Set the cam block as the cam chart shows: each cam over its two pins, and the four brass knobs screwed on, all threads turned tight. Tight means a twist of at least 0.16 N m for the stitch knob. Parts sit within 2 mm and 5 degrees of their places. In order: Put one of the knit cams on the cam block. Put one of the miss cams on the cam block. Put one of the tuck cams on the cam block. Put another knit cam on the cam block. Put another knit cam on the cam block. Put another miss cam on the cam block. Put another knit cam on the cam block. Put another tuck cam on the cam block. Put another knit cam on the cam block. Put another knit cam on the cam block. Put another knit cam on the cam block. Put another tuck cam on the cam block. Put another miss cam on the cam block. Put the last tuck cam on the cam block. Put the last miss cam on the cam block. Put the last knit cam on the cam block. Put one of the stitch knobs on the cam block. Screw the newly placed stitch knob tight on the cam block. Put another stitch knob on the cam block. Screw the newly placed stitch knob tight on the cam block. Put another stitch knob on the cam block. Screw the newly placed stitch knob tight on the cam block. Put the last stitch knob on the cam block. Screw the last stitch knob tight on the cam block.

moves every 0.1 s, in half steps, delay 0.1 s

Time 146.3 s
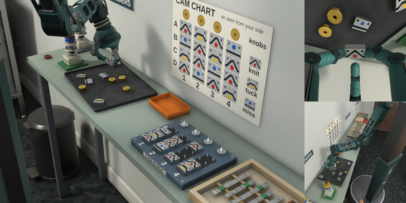C530 R464660611512590543459465584031t500472652i523514652m486508648e433599537

R588498425516600506500
R589500417512600503500m501500499
R588500411512602501500
R588502405513602500500
R585502399513602500500
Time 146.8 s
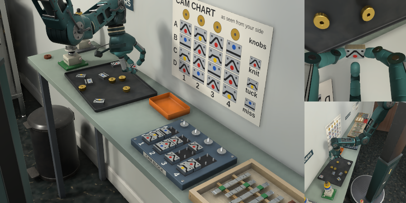C530 R488660589544585528542453577029t500472652i523514652m488507647e439602528

R581502395512604501500t500510496i487492494m501500500
R573500394509604505500i487492494
R566500393508602507500t500511496i487492494
R558500390508602507500i487492494
R549498390507600510500i487492494
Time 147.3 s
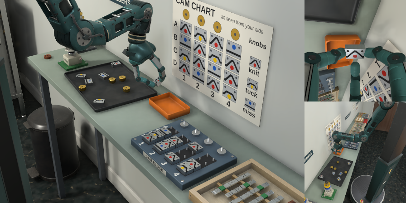C530 R509661557547587485588452497028t500472652i523513652m489506647e448601521

R539498391507596514500
R530498392508592516500
R519500396509586518500
R512502399509582520500
R502508408511574519500
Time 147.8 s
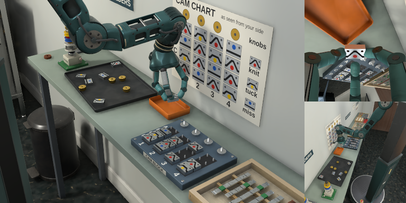C530 R515661528509594467561468428028t500472652i523513652m489506647e458599512

R497514415513568518500
R492520428512562516500
R490524438511554513500
R488522452509544509500
R490518465507532505500
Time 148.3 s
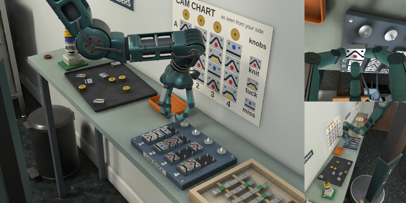C530 R513666510482596479520483404028t500472652i523513652m489506647e461599501

R494510483505518502500
R497504495
hold
hold
R501506502500498500500
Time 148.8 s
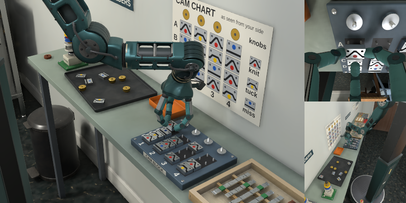C530 R512668507478596485509486401028t500472652i523513652m489506647e460599499

R502512504501496502500
R501514502
R503512501
R500512500
R500510500t500510496i488492494
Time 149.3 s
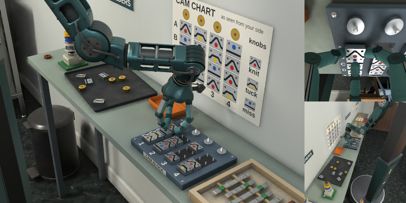C530 R512671508478596485511487401028t500472652i523513652m489506647e462599500

Ri488492494
Ri488492494
Ri487491494
Rt500511496i486491494m501499500
R500502500t500508498i490493496
R500500500t500503499i496498499m501500500
Rt500499500i501500500m499501500
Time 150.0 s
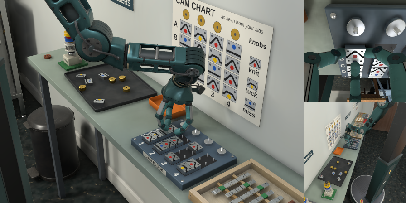C530 R512672508478596485511487401028t500472652i524514652m490506647e462599500

Rt500499500m498501500
R501500502t500498500i501501500m497502501
R501498502t500498500i502501500m497502501
Rt500494500i505503500m492505502
R500498500t500494500i506503500m487508503
Rt500496500i504502500m487508504
Rm489506503
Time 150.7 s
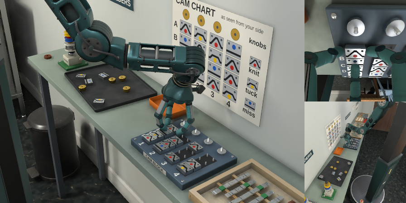C530 R512671508478596485511487401048t500465652i530517652m477513650e462599500

hold
Rt500502500i498499500m499501501
R500496500t500501500i499499500
R500490500i498499500m502499500
R500482500t500503501i498499501m501500501
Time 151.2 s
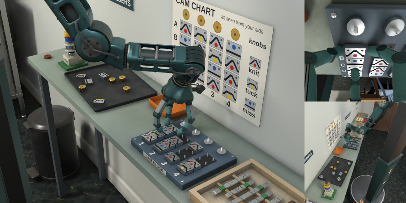C530 R512671508478596485511487401051t500466652i529517652m472516652e462599500

R496474502t500501500i498499500m502499500
R490474511498498501500t500501500m500500501
R483476524496496502500t500501500
R471480536496492502500m499500500
R462484545496490502500
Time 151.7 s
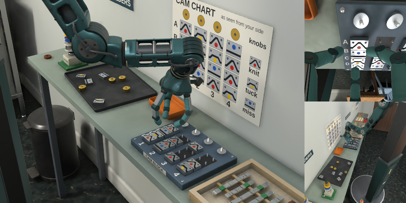C530 R509664511478596483513485402047t500468652i528516652m473516653e458601502

R452488552495488504500
R445490557495486504500
R439492562496484502500
R436494566496480502500
R433496568499476503500
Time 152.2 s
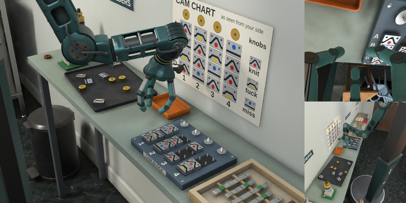C530 R493661528479595475529481406047t500468652i527516652m473516652e447604507

R428498568499474503500
R425502565501472502500
R424504563502468504500
R425508560503466505500
R425512556503464505500
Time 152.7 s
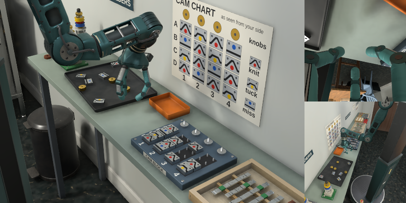C530 R474662545485594470554482418047t500468652i527516652m473516652e438606510

R428516550502464504500
R432522544501466502500
R439526536501468502500
R446526530501472502500
R456524523500478500500
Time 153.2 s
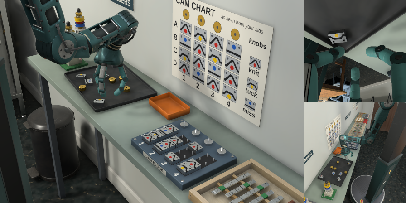C530 R458667555493594466576483437047t500468652i527516652m473516652e433606513

R468520516500482500500
R484510508
R495502503
R500500500
hold
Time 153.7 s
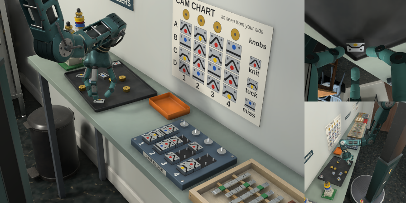C530 R452670558497594465582483445047t500468652i527516652m473516652e432606514

R502502499
R502514499502498499500
R502526499
R501526497501498502500
R502518499
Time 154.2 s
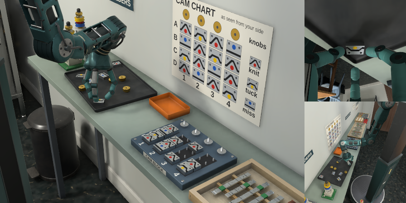C530 R452674558497594466582483446047t500468652i527516652m473516652e432606514

R500508500
hold
hold
R500502500t500505500i496498500m504497500
hold
Rm504497500
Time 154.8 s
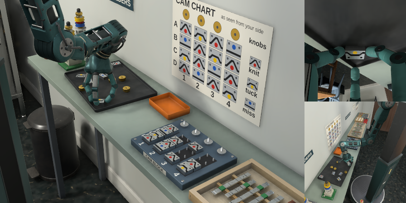C530 R452676558496594467583484446042t500471653i526515652m475514653e433606514

Rt500502499m503498499
Rt500508497i490494496m509495496
Rt500513494i483490492m515491492
R499492498t500514495i483490492m514492493
R500482500t500514495i483490493
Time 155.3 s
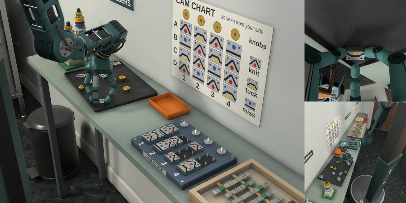C530 R452676558497594467583484446030t500473652i524514652m487508647e432606514

R500468500t500509498i489493496m499501502
R499462498t500505499i494496498m492505505
R499474498
hold
hold
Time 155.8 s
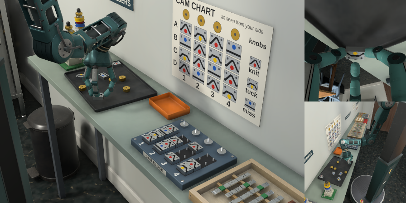C530 R452669558497594467583484446032t500472653i524514652m485509649e432607513

hold
R509492500505496496500i492496497m501500499
R518486496511490490500t500507497
R526480490517484485500
R532478484519480484500
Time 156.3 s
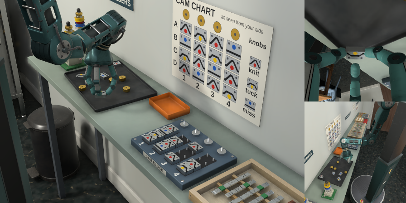C530 R457666557507597476586482452032t500473652i524514652m485509649e430607510

R542476482522476481500t500508497i490494496m501499499
R550478478522472476500t500509497i488493495m503498499
R555480471518470473500t500510497
R561484464515468471500m503498499
R565486460510464471500t500509497m501499500
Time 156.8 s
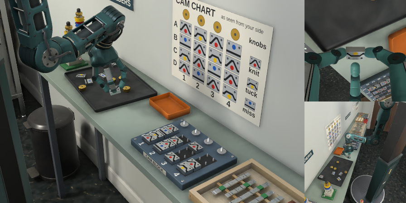C530 R470661551529595496590471469030t500473652i524514652m487507648e424608501

R568490456506462471500t500508497i489494496m499500500
R570494451500460471500t500507497i491495496m498501501
R570496447496456473500t500506498i492495497m497502502
R571496444491454476500
R569498440487454477500t500507498m499501501
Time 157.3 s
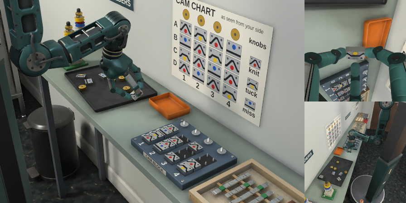C530 R491659536551585513585448508032t500472652i524514652m485509650e419608498

R568500439483452479500
R565502438482450480500m499500500
R563502437478446482500
R558504437475446485500t500506498i493496498m499501500
R557506437470444488500
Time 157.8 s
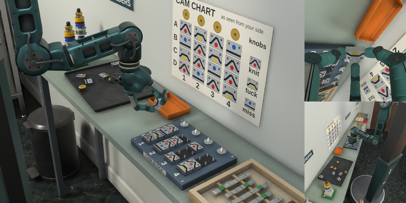C530 R506659521555580524564441550032t500472652i524514652m485509650e422608500

R553506439469442491500
R548508442468442493500
R543510446467444496500
R537514453466444499500
R534516459467446500500
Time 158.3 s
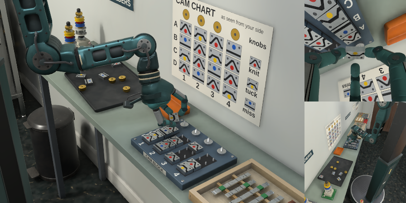C530 R519663505543586527519462591033t500472652i524514652m484509650e430608500

R526518466470452503500
R519516471473458504500
R516514477478466504500
R510512484484474503500
R505506491492486502500
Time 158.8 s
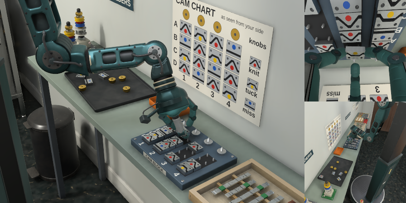C530 R523667499532592522490481598033t500472652i524514652m484509650e436607500

hold
hold
hold
R498506501
R497512499501502497500
R497514499
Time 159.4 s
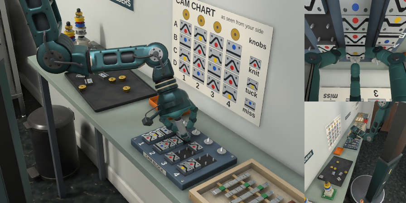C530 R522668498533592521488481598033t500472652i524514652m484509650e436607500

R499514498502500499500
R500512500
R500510500
hold
hold
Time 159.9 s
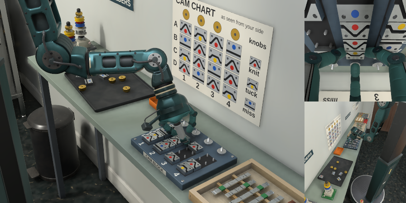C530 R522671498533592522488481597033t500472652i524514652m484509650e436607500

hold
Rt500503499i497498499
R500500500t500501500i501500500
Rt500499500m499501500
Rt500498500i502501500m498501500
R498498501t500498500i502501500m497502500
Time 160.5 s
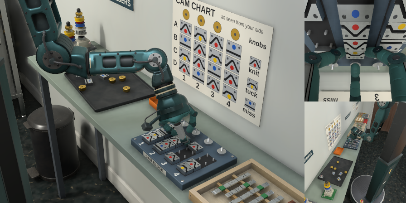C530 R522671498533592522488481597036t500470653i525514652m483510650e436607500

Rt500497500i503502500m497502500
R500498500t500493500i507504500m490506502
Ri508505500m490506502
Rt500497499i509505500m491505502
Rt500499500i509505501m495503501
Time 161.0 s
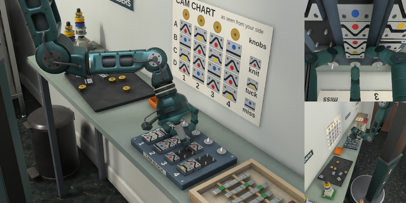C530 R522670498533592522488480597049t500466652i528516651m472516652e436607500

Rt500502500i503502502m500500501
R498496501t500501500i500500501m502499500
R498492501
R501484502t500501500i498499500m503499500
R502474504m502499500
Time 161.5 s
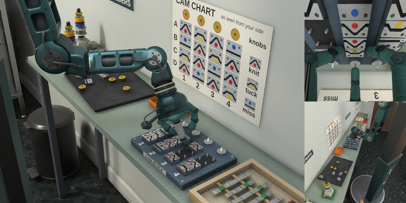C530 R522668498533592522488481597047t500468652i528516652m474515652e435607500

R494472512497496504500t500501500i498499500
R487476524497490508500
R481482538497486512500i501500501m498501501
R475486550496484515500
R469488559493480519500m498501500
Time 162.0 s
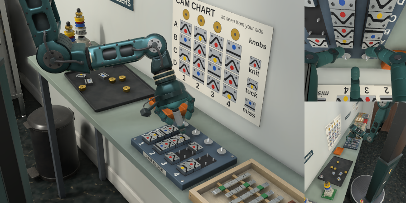C530 R517663507521595522480482596047t500468652i528516653m473516653e436607502

R464490568492476521500
R458494575493472523500
R452496581493470523500
R447496588492468524500
R442496592491466522500
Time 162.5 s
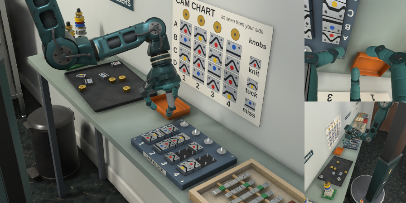C530 R505661526498599517460484590047t500468652i528516653m472516652e439606507

R438498594491466522500
R437500595492464520500
R433500596491464518500
R429500596490466516500
R426500595491468513500
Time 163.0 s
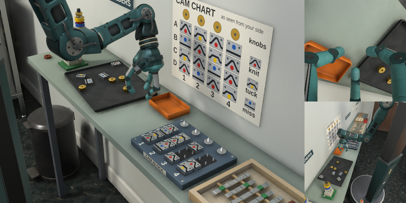C530 R487661552478598503436483575047t500468652i528516653m472516652e441604517

R425502594492468511500
R424502592495472507500
R424502587495476504500
R423504581495480503500
R424504576496484502500
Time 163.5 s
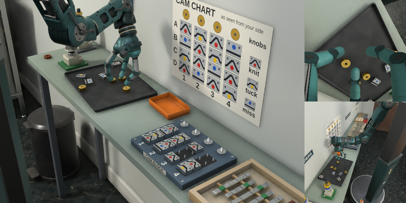C530 R467662575474596490420484558047t500468652i528516653m472516652e439600532

R425506569498490501500
R427508561500496500500
R432512552499502498500
R437514544501508497500
R442516537502512499500
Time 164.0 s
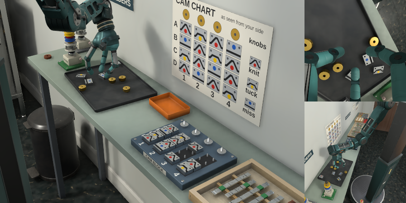C530 R446665592475596488419487557047t500468652i528516653m472516652e433595545

R449518527502516499500
R456520519502518499500
R464522513502518499500
R471518509502514499500
R481514507500512500500
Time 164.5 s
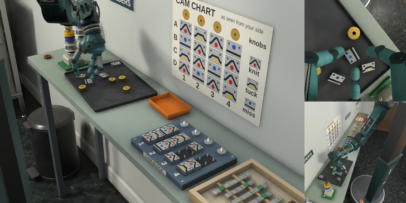C530 R436670596475597492428487568047t500468652i528516653m472516652e430591550

R490508503500508500500
hold
hold
hold
R499512498
R499526498500498500500
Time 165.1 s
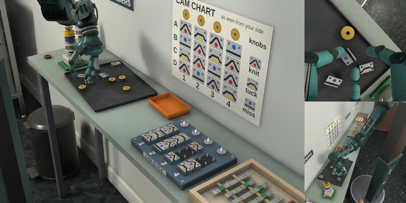C530 R435671596475597493430487570047t500468652i528516653m472516652e429591551

R500526500
R500518500
hold
R500502500
hold
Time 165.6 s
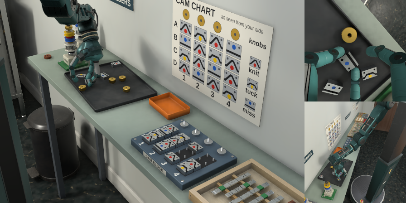C530 R435676596475597493429487570047t500468652i528516653m472516652e430589554

hold
R500502500t500502500i497498499m502499500
Rt500504500i495497499m504498500
Ri495497500
Rt500504500m504498500
